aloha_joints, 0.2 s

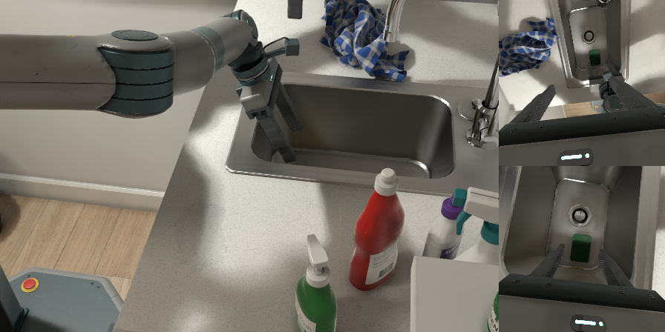R joints 80 -17 -114 65 -117 67 -85, 636 225 138, 41 0 -91, 0 -100 0, 80. L joints 95 47 -84 95 -86 99 -132, 635 311 417, 0 0 -100, 0 -100 0, 128. Torso joints 815. Camera 752 -722 1001, -15 70 -70, 98 18 -3
[1.665, 0.828, -1.474, 1.655, -1.495, 1.729, -2.306, 1.00, 1.395, -0.301, -1.986, 1.136, -2.041, 1.165, -1.485, 0.62, 0.815]

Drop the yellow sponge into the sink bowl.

[1.665, 0.828, -1.474, 1.655, -1.495, 1.729, -2.306, 1.00, 1.485, -0.275, -1.942, 1.289, -2.006, 1.247, -1.413, 0.62, 0.815]
